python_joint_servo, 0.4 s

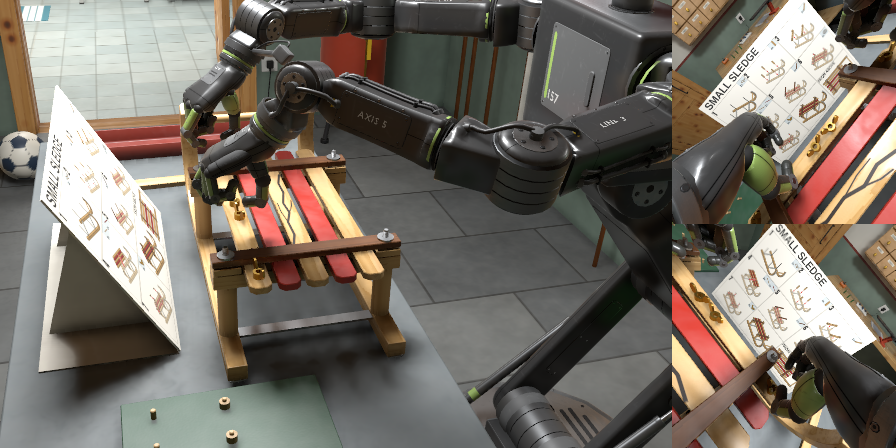R joints 86 33 -79 69 73 -62 16, 660 -172 178, 0 -1 -100, 93 36 -1, 14, tips 17 26 106, 17 67 108, 6 43 74, -10 40 66, -21 39 59. L joints 84 19 -74 65 64 -66 26, 663 67 183, 0 0 -100, -94 34 0, 14, tips 18 -27 106, 17 -68 108, 7 -44 74, -10 -40 65, -21 -39 59. Torso joints 400. Base. Camera 791 1019 703, -25 -83 -49, -96 26 4
right.servo_j([1.499, 0.568, -1.374, 1.203, 1.276, -1.079, 0.287])
right.gripper.move(0.014)
right.move_thumb(0.017, 0.026, 0.106)
right.move_index(0.017, 0.067, 0.108)
right.move_middle(0.006, 0.043, 0.074)
right.move_ring(-0.010, 0.040, 0.066)
right.move_little(-0.021, 0.039, 0.059)
left.servo_j([1.468, 0.332, -1.292, 1.128, 1.110, -1.158, 0.453])
left.gripper.move(0.014)
left.move_thumb(0.018, -0.027, 0.106)
left.move_index(0.017, -0.068, 0.108)
left.move_middle(0.007, -0.044, 0.074)
left.move_ring(-0.010, -0.040, 0.065)
left.move_little(-0.021, -0.039, 0.059)
torso.move(0.400)
base.move(0.000, 0.000, 0.000)

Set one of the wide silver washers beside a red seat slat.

right.servo_j([1.512, 0.448, -1.371, 1.043, 1.280, -1.070, 0.241])
right.move_middle(0.006, 0.044, 0.073)
left.servo_j([1.477, 0.415, -1.290, 1.041, 1.210, -1.108, 0.276])
left.move_thumb(0.018, -0.026, 0.106)
left.move_index(0.018, -0.068, 0.108)
left.move_middle(0.007, -0.044, 0.073)
